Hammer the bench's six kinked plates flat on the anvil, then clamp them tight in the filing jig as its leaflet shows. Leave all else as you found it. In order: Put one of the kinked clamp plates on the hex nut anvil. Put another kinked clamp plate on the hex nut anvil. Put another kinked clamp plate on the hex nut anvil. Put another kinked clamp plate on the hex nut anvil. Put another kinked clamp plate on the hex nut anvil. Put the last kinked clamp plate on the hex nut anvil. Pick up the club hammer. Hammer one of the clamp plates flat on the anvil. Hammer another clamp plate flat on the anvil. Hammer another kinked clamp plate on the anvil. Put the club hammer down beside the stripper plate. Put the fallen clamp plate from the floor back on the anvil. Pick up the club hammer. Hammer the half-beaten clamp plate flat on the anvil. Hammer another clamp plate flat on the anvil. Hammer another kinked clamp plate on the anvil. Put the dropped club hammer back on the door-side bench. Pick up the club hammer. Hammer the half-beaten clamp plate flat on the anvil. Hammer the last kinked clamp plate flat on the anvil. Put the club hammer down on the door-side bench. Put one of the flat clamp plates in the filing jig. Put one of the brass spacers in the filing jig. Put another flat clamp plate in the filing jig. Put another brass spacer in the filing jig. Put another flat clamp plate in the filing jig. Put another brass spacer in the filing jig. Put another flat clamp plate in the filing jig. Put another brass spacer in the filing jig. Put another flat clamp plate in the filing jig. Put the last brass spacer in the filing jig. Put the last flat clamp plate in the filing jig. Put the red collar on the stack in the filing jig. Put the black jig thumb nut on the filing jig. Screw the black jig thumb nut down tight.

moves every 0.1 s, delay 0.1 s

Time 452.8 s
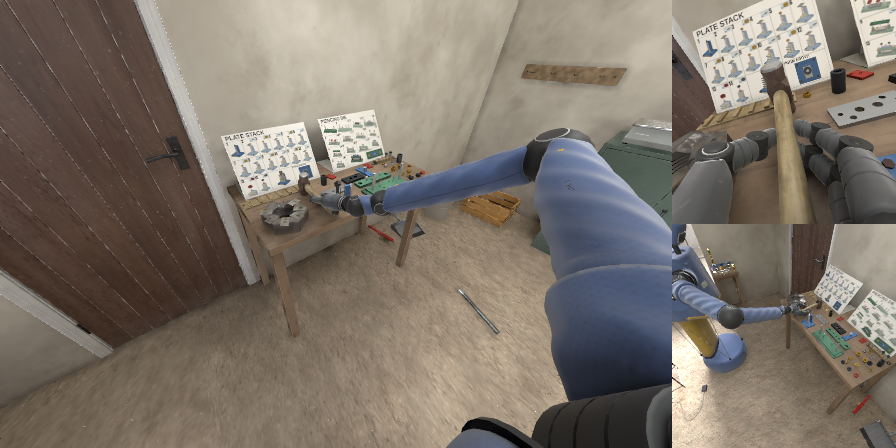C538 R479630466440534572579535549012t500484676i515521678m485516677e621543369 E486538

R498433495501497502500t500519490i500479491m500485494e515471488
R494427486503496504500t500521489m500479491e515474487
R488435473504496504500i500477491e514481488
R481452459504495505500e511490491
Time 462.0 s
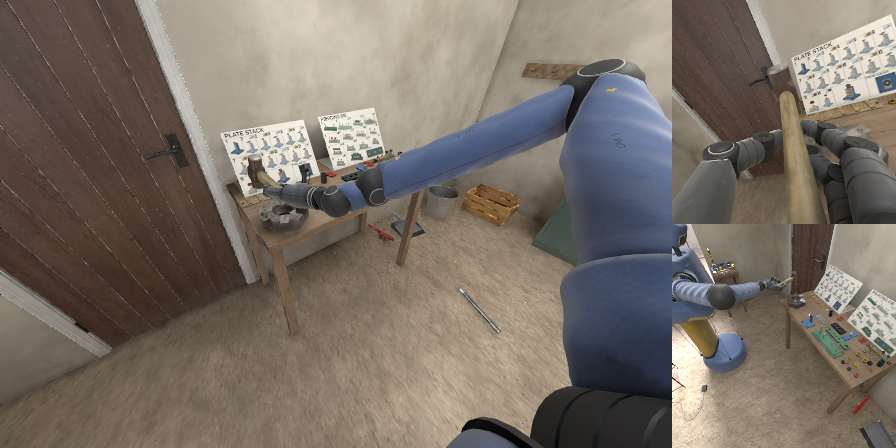C538 R454597404427529562568543560005t500492673i515529680m485510675e618518368 E486538

R516577484494500493500i500470489m500489495e503538510
R492463506507500507500e509502498
R478399517513500513500e510478490
R482416511512500510500i500468489m500486494e509484493
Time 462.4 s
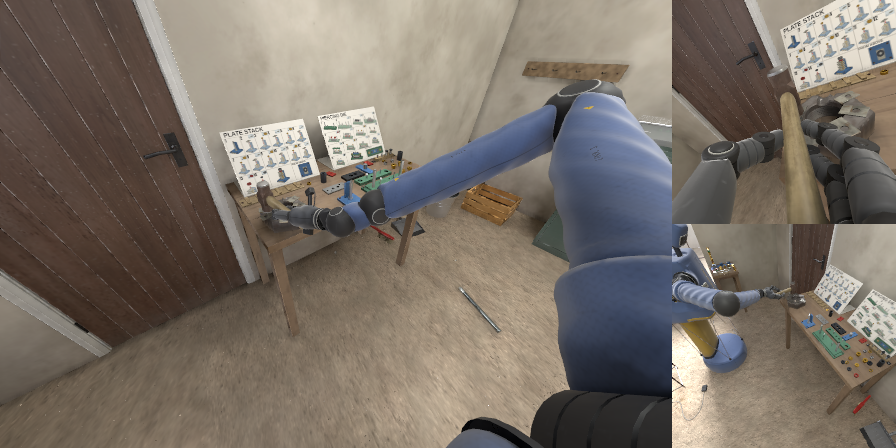C538 R452588405426525562566543561005t500492673i515529680m485510676e617518367 E486538

R501509492502500500500e507518503
R520595481492500491500i500470490m500489495e502544512
R516578484e503537510
R491461506507500507500e509501497
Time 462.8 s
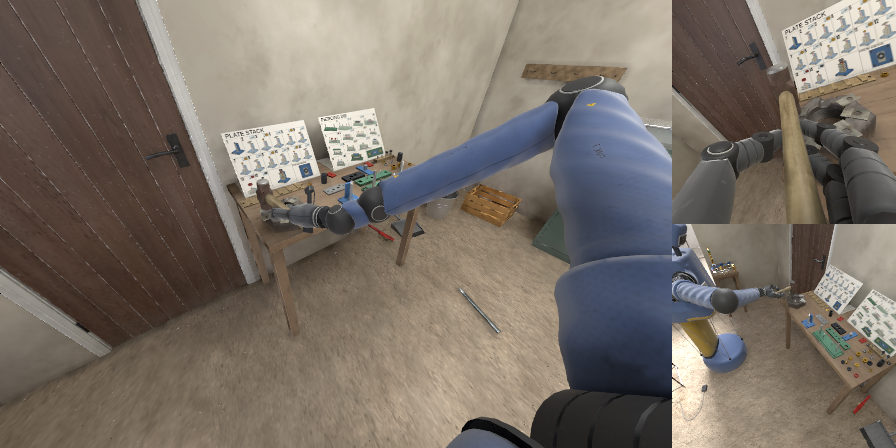C538 R457612400428536560570542558005t500491673i515528680m485508675e617527369 E486538

R478398517513500513500e510477490
R482416511512500511500e509485493
R493470499e508506499
Re508514500
